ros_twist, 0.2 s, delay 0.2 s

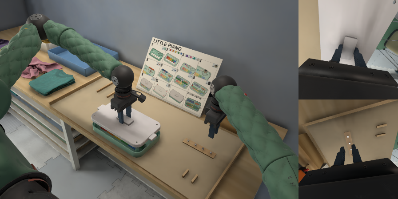R 725 -315 130, 0 0 -100, -100 -6 0, 22. L 576 28 99, 0 0 -100, -100 -6 0, 35. Camera 32 -596 802, 60 54 -59, 67 -74 1

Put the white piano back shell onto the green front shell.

right_twist: {linear: {x: -0.002, y: -0.003, z: 0.001}, angular: {x: 0.00, y: 0.00, z: 0.00}}
right_gripper: {position: 0.022}
left_twist: {linear: {x: -0.001, y: -0.003, z: 0.001}, angular: {x: 0.00, y: 0.00, z: 0.00}}
left_gripper: {position: 0.025}
